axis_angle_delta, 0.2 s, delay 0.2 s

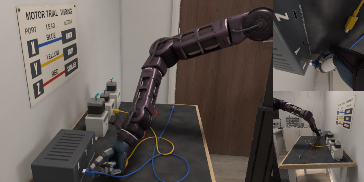R 462 -508 53, 93 -37 -4, 0 13 -99, 0, tips 11 31 104, 14 49 105, 6 37 54, -8 33 49, -17 32 45. Base. Camera 926 -131 497, -83 -44 -34, -46 89 1

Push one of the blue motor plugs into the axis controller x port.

position: -0.1 -0.1 -0.2; rotation: -0.62 -0.68 -0.38 0.4; thumb: 0.5 2.5 -1.2; index: 0.4 -2.6 -1.3; middle: 0.0 0.0 0.0; ring: 0.0 0.0 -0.1; little: 0.1 0.0 0.0
base: 0.0 0.0 0.0
